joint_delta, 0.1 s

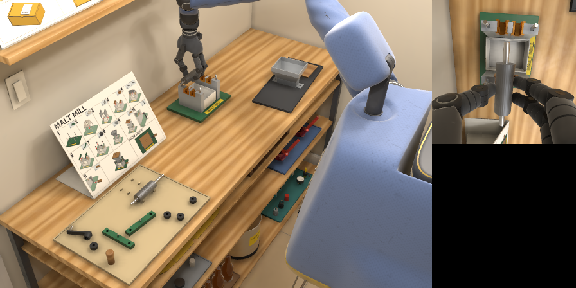R joints 116 39 -134 72 -70 27 -59, 912 -498 178, 0 1 -100, -100 3 0, 25, tips 0 -24 176, 15 23 178, -15 23 178. Torso joints 665. Base. Camera -146 1031 1297, 41 -67 -63, -85 -53 1

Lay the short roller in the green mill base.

R473513515456489488451485t500524489i500482493m500481493 B500500500
